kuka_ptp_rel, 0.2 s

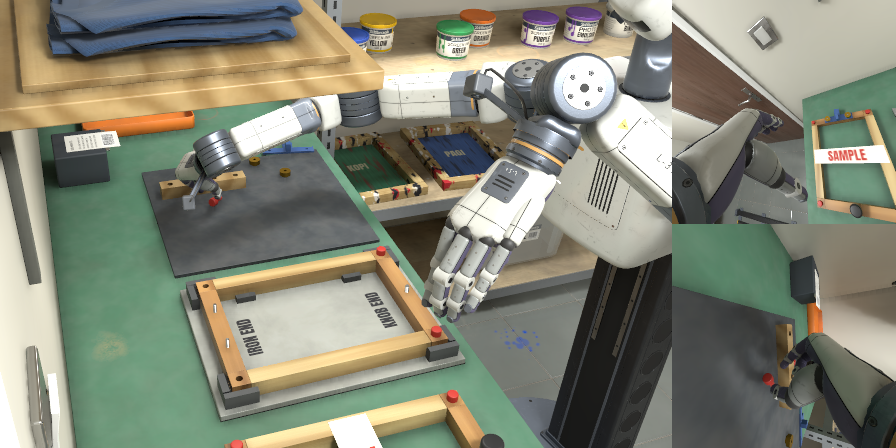R joints 70 49 -74 59 31 -97 55, 579 -585 49, -49 -29 -82, 51 -86 0, 16, tips 15 25 125, 15 68 126, 6 43 74, -10 40 66, -21 39 59. L joints 110 41 -71 84 71 -102 50, 611 254 412, 0 0 -100, -97 -24 0, 96, tips 15 12 123, 21 -106 124, 4 -106 125, -13 -107 122, -28 -104 102. Torso joints 628. Base. Camera 1096 750 924, -44 -70 -56, -86 50 5

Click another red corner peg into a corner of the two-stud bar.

R: PTP_REL {A1 -0.28, A2 0.48, A3 -0.04, A4 0.96, A5 -0.01, A6 0.30, A7 -0.06}
R: GRIP(15.5)
L: PTP_REL {A1 0.02, A2 0.02, A3 0.01, A4 0.06, A5 0.01, A6 -0.04, A7 0.03}
